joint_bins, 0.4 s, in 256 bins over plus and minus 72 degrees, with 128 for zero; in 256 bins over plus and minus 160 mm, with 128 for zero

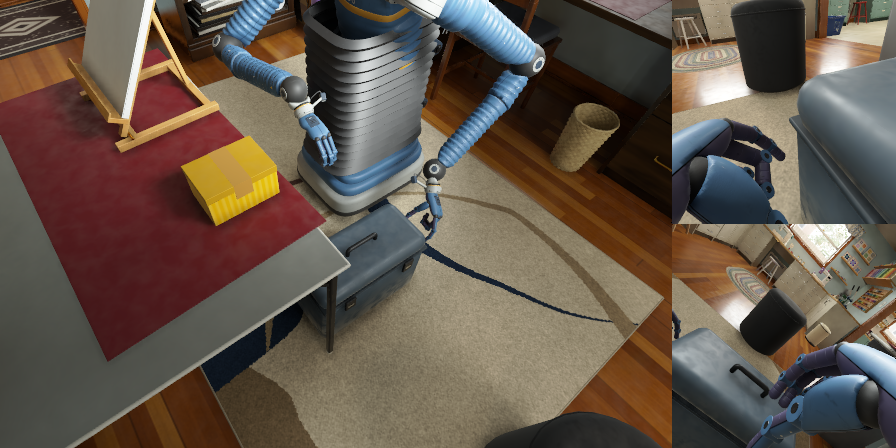R joints 57 20 -82 122 40 -50 10, 394 242 541, 0 28 -96, 7 96 28, 44, tips 15 12 144, 23 71 142, 6 71 142, -11 72 137. L joints -47 17 7 112 126 38 -25, 153 513 241, 61 -2 -79, -5 -100 -1, 71, tips 15 18 141, 15 -101 142, -1 -35 80, -12 -32 71. Torso joints 166. Camera 937 992 1462, -36 -45 -81, -80 60 3

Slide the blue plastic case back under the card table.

125 147 133 146 129 130 130 95 128 128 128 128 128 128 128 128 128 128 128 128 130 127 127 127 128 129 129 157 128 128 128 128 128 128 128 128 128 128 128 128 128
